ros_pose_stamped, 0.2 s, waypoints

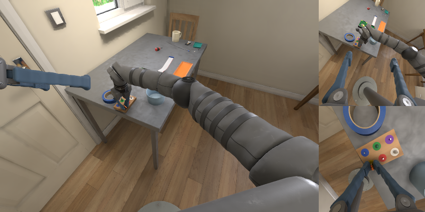R 669 59 35, 12 8 -99, 57 -82 0, 11. L 405 148 421, 58 -47 -66, -45 -87 22, 124. Camera 97 -18 625, 65 -16 -74, -23 -97 0
right_pose: {position: {x: 0.6688, y: 0.0587, z: 0.0348}, orientation: {x: -0.952, y: -0.297, z: -0.068, w: 0.019}}
right_gripper: {position: 0.0106}
left_pose: {position: {x: 0.4051, y: 0.1485, z: 0.4206}, orientation: {x: 0.896, y: -0.173, z: 0.361, w: 0.193}}
left_gripper: {position: 0.1240}

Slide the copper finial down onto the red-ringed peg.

right_pose: {position: {x: 0.6689, y: 0.0587, z: 0.0368}, orientation: {x: -0.952, y: -0.298, z: -0.068, w: 0.019}}
right_gripper: {position: 0.0083}
left_pose: {position: {x: 0.4052, y: 0.1486, z: 0.4206}, orientation: {x: 0.896, y: -0.172, z: 0.361, w: 0.193}}
